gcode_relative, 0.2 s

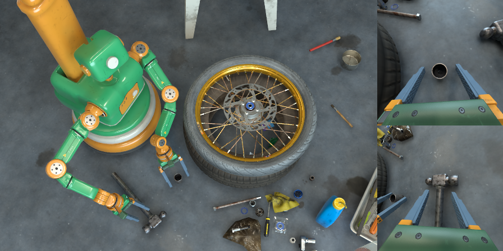R 375 -354 76, 53 18 -83, -29 -88 -38, 57. L 421 -135 25, 51 -26 -82, -45 -89 0, 80. Camera 836 -517 1822, -26 32 -91, 86 51 -6

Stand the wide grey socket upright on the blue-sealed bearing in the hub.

T2 G91 G1 X0.1 Y-0.1 Z-0.6 A0.1 B0.1 C0.0 S40.0
